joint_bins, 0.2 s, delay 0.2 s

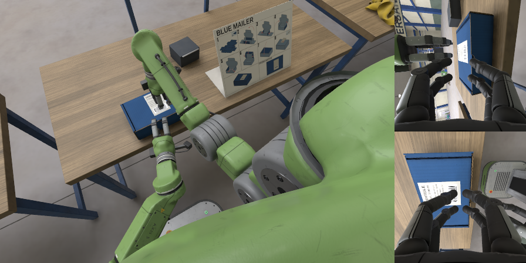R joints -9 3 61 51 65 -154 -108, 543 -126 943, 0 0 -100, -100 -3 0, 8, tips 18 -12 147, 18 12 147, -18 12 147, -18 -12 147. L joints -57 -36 39 93 -45 -55 79, 453 -79 929, 92 -25 -29, -28 7 -96, 32, tips 18 25 147, 18 -24 147, -18 -24 147, -18 24 146. Torso joints 722. Base. Camera 89 -31 1549, 40 -22 -89, -48 -88 0

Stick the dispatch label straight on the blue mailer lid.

142 116 152 120 140 115 127 91 128 126 128 128 129 128 128 130 128 128 126 128 135 106 129 148 130 136 121 91 128 128 128 128 128 128 128 128 128 128 128 128 128 128 128 128
